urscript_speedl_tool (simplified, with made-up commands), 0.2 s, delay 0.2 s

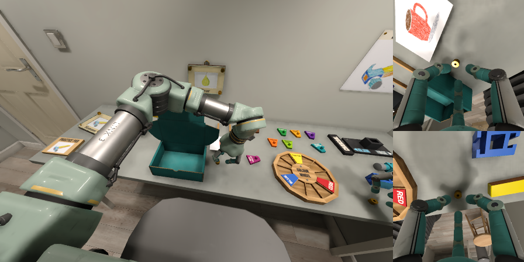R 647 466 180, 0 100 0, 62 0 -79, 34, tips 0 -25 146, 22 12 147, -22 12 146. L 111 463 339, -18 97 16, 80 24 -55, 33, tips 0 24 146, 22 -12 146, -21 -12 146. Base. Camera 525, 0 67 74, 100 0 0

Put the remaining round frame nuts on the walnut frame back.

right: speedl(in_tool([-0.002, -0.001, 0.015, 0.00, 0.00, 0.00]), a=5)
right: rq_move(194)
right: set_thumb([0.000, 0.000, 0.000])
right: set_index([0.000, 0.000, 0.000])
right: set_middle([0.000, 0.000, 0.000])
left: speedl(in_tool([0.002, -0.008, 0.016, 0.00, 0.00, 0.00]), a=5)
left: rq_move(194)
left: set_thumb([0.000, 0.000, 0.000])
left: set_index([0.000, 0.000, 0.000])
left: set_middle([0.000, 0.000, 0.000])
set_base([0.000, 0.000, 0.00])
